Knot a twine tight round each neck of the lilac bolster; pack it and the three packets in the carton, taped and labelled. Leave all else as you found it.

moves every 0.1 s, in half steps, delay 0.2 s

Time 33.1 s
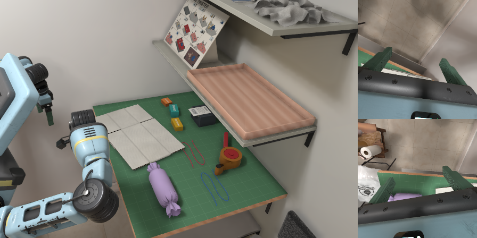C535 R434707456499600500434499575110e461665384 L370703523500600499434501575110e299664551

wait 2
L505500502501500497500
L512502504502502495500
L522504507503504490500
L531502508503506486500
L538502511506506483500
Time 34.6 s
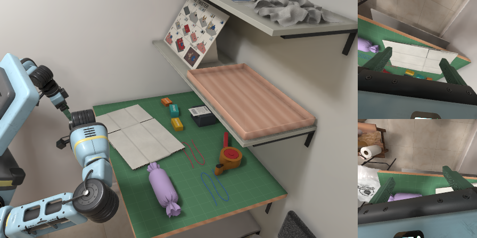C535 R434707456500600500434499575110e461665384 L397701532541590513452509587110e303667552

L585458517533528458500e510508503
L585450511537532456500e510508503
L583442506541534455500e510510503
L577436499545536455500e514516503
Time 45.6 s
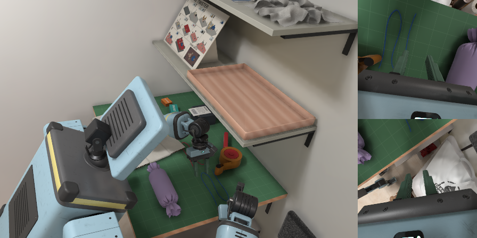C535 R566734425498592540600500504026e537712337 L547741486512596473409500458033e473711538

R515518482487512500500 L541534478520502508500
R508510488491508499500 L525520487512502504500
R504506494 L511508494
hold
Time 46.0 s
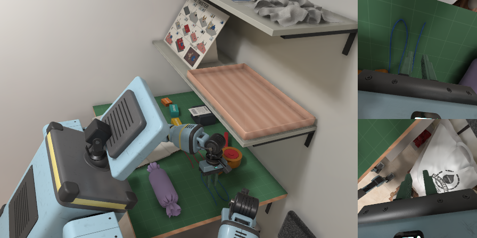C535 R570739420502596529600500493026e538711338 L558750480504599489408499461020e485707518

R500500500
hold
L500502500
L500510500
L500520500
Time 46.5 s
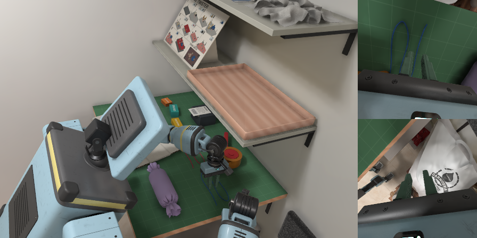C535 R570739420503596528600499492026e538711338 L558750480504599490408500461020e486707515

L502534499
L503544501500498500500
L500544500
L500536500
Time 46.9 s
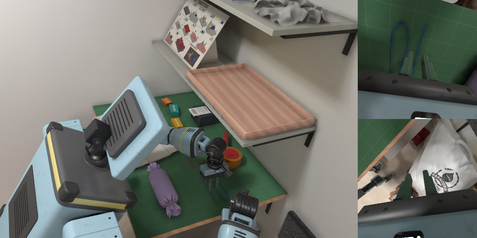C535 R570739420503596528600499492026e538711338 L558755480504599490408500461020e485709515

L500526500
L501518502
L501520502
hold
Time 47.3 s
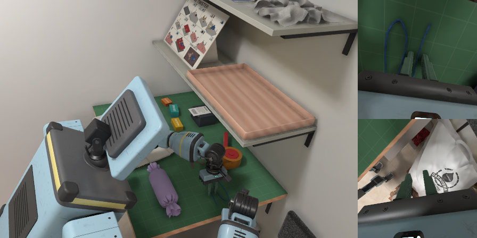C535 R570739420503596528600499492026e538711338 L558761480504599490408500461020e485713515

hold
L500512500
L500506500500500500480
L501504502
L503504503
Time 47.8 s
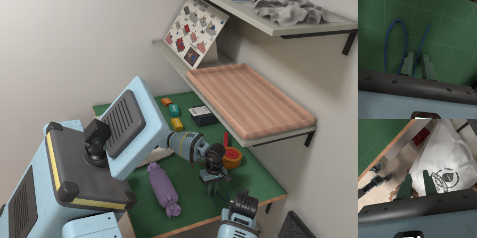C535 R570739420503596528600499492026e538711338 L558761480504599490408500461019e485713515

hold
hold
hold
hold
hold
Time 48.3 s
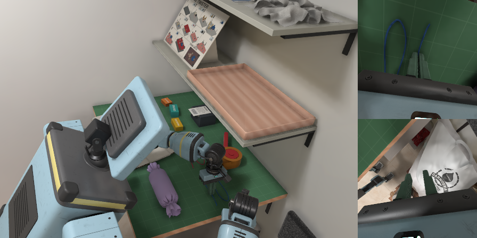C535 R570739420503596528600499492026e538711338 L558761480504599490408500461002e485713515

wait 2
L488494502499504498500
R501502502 L471484502497510499500
R501500508 L445464501493520498500
R501502521 L426452502490526497500
R507506555498500501500 L422458503490526497500
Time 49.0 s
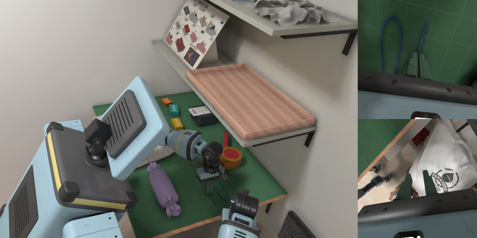C535 R570739420503596528600499492026e538711338 L554759480504599488406500466002e484713520

R514510589496500501500 L428468501491526499500
R516514607 L443480502492522503500
R517514609497500499500 L456488501494516502500
R516512607 L463492499496512500500
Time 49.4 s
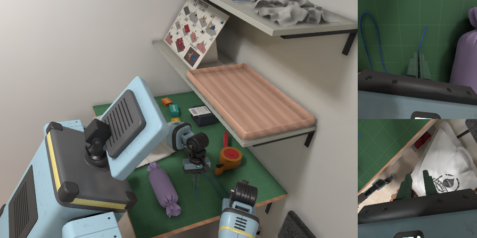C535 R572741434502596526600500492026e542712349 L538750480504598481401501484002e476713534

R514512608497500499500 L468494501496510500500
R512516607494500500500 L471494502496510501500
R508520604491500499500 L475496501496510501500
R506524598489502500500 L483498500
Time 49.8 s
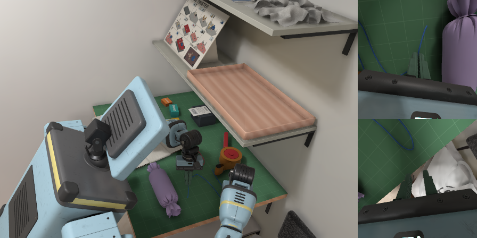C535 R575744458502597524600500493026e545711373 L530748480502597477400500493002e471714539

R502526591485500501500
R502520568487500500500 L498500501500502500500
R501514542493500498500 L500500500
R502506518
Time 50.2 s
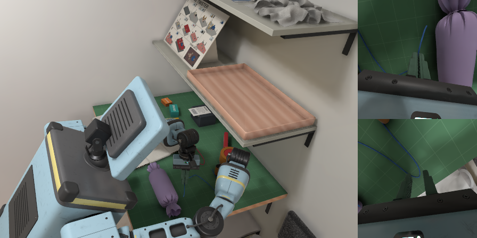C535 R576749479501599514600500493026e541708400 L527748481501597476400500497002e470715542

R500502506499500498500
R500500500
hold
R502502499
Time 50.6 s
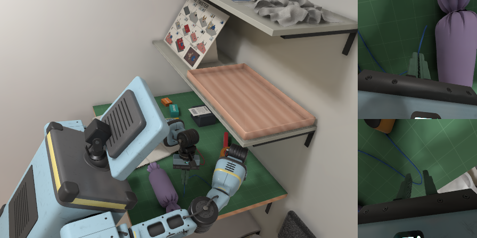C535 R576750482502599512600499492026e537707409 L527748480501597476400500498002e470715541

R500510500
R500520500498500501500
R500534500
R500544500498500501500
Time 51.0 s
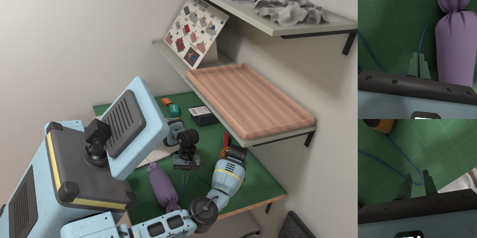C535 R576752482502599512600499492026e538707409 L527748480501597476400500498002e470715541

R500544500
R500536500
R500524500
R500520500
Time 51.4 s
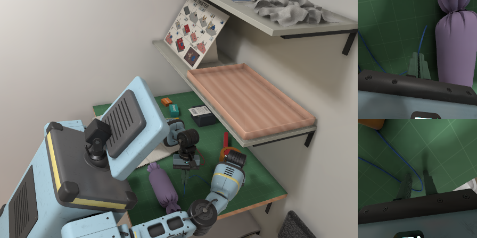C535 R576760482501599511600500492026e537711410 L527748480501597476400500498002e470715541

R500522500
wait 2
R500518500
R500512500
R500508500
R500504500500500500474
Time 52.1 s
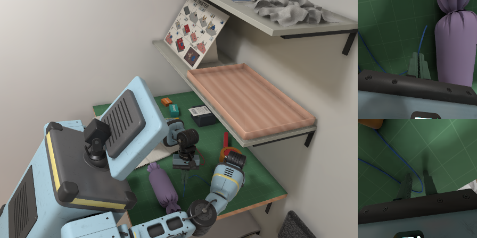C535 R576761482501599511600500492026e537712410 L527748480501597476400500498002e470715541

R500502500
hold
hold
hold
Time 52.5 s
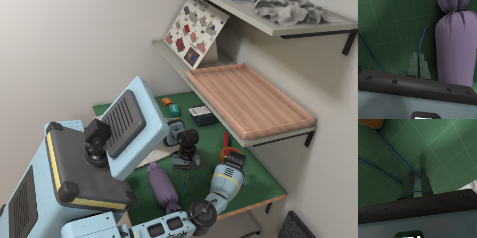C535 R576761482501599511600500492008e537712410 L527748480501597476400500498002e470715541

hold
L500500500
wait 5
R500498494500498500500 L505502485
R500494487502492499500 L511502466497500499500
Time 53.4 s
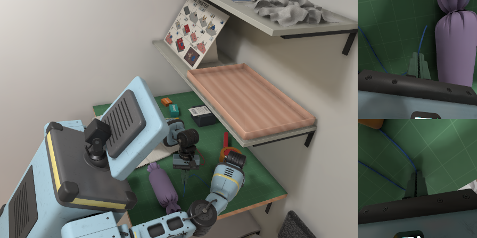C535 R576761482501599511600500492002e537712410 L527748480501597476400500498002e470715541

R498486477504486500500 L520504439496500500500
R496480467506480500500 L527506417494498500500
R496476461509476501500 L530508402494498500500
R495478457510474503500 L530512397493500498500
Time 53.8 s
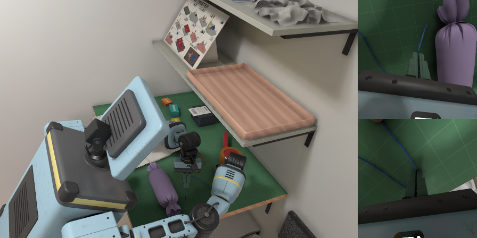C535 R576759480501599513600500498002e539712405 L530748473501597474400500498002e473715537

R491482448511468502500 L524522397491504499500
R492488439514462503500 L511530402487506500500
R493502441517462506500 L483536413485510499500
R493518453517468506500 L453536426485512499500
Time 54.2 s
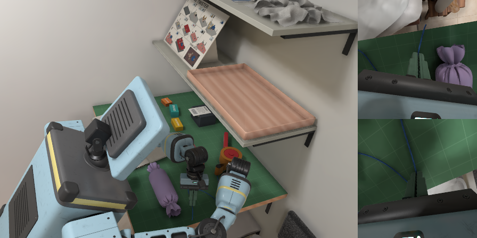C535 R574755470497598520598499519002e544713390 L536751451500595469400500498002e482717521

R497524474513482506500 L425526440487512500500
R499520492508494504500 L408512453492512501500
R500512500505500502500 L400504460496512500500
L399502458498512501500
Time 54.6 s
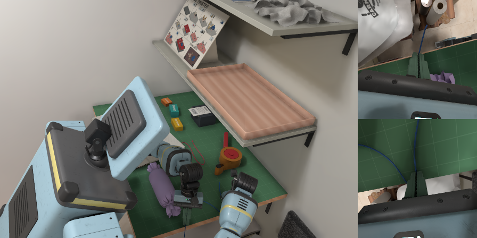C535 R573757460488595530592499540002e545719376 L527758434498592460400500506002e483725517

R500502500 L399502456499514503500
R499502503 L402500460501514502500
R498502505 L413500477501512502500
R496500508500498500500 L427500497498510501500
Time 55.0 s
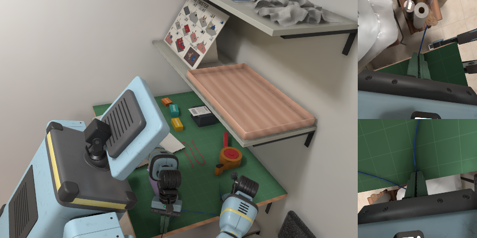C535 R573758460487594532592499540002e544720375 L505759425494591458401501516002e481729518

R495500508 L448500528498506501500
R493500511 L469500550498504501500
R493500511500498500500 L479500559499504503500
R495500510 L479500559499504503500
